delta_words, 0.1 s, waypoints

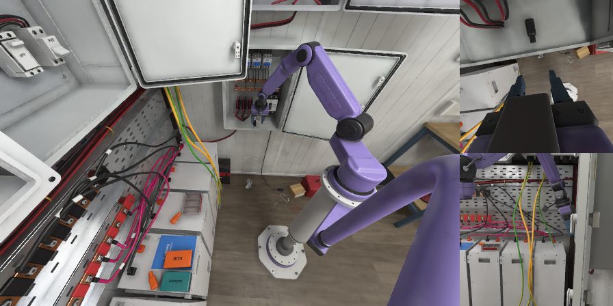R 174 562 819, 2 96 29, 100 0 -5, 51. Camera 775, 0 72 69, 100 0 0

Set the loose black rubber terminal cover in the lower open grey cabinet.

done
